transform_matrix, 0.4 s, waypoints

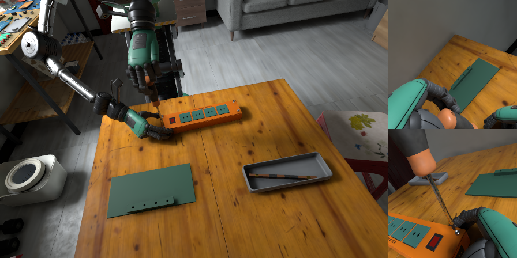R 475 31 705, -24 80 -55, 96 27 -1, 68, tips 15 7 124, 24 92 125, 6 90 125, -10 43 56, -22 42 51. L 502 26 902, 2 3 -100, -97 22 -1, 24, tips 14 -27 124, 23 -65 125, 6 -67 126, -10 -43 56, -21 -38 54. Base. Camera 969 127 1237, -64 1 -77, 13 99 -10
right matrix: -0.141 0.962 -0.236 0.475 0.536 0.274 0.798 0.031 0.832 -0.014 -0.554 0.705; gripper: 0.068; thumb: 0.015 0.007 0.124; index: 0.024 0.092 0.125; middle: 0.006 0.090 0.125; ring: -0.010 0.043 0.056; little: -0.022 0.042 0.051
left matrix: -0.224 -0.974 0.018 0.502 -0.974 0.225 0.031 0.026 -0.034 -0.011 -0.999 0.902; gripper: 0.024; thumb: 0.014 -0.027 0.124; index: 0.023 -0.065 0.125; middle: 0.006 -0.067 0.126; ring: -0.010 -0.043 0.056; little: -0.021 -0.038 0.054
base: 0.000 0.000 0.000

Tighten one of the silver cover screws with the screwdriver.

right matrix: -0.142 0.960 -0.240 0.475 0.535 0.278 0.797 0.031 0.833 -0.015 -0.554 0.705; gripper: 0.054; thumb: 0.016 0.036 0.120; index: 0.023 0.076 0.125; middle: 0.006 0.075 0.123; little: -0.021 0.042 0.051
left matrix: 0.641 -0.767 -0.018 0.507 -0.766 -0.641 0.048 0.026 -0.049 -0.017 -0.999 0.902; gripper: 0.009; thumb: 0.017 -0.054 0.115; index: 0.022 -0.054 0.121; middle: 0.006 -0.052 0.120; ring: -0.011 -0.043 0.055; little: -0.020 -0.038 0.054
